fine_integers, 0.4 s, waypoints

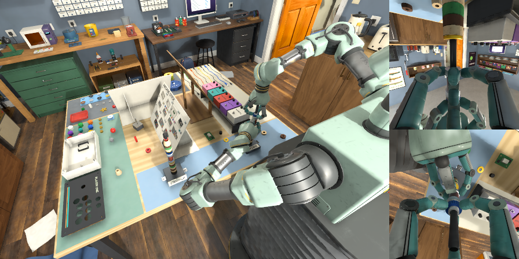R 460 -50 241, 0 0 -100, 99 -11 0, 25, tips 0 -21 132, 18 9 132, -18 11 132. L 461 -49 197, 57 -80 -17, 66 57 -49, 29, tips 0 21 140, 18 -13 150, 21 12 119. Base. Camera -75 504 857, 66 -27 -70, -42 -91 -5
45969,-4967,24106,-23410,-20903,6,2490,0,-2096,13186,1762,910,13191,-1751,1079,13216,46102,-4916,19673,3983,18286,-10571,2884,0,2106,14008,1769,-1309,15005,2128,1154,11923,0,0,0

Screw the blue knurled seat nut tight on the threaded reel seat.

45983,-5216,24107,-30318,-8117,6,1003,0,-412,11997,-559,-291,11197,529,-335,11206,46040,-4822,19617,3944,18313,-10567,1608,0,864,13390,901,-272,14554,2458,1321,11754,7,-9,-2
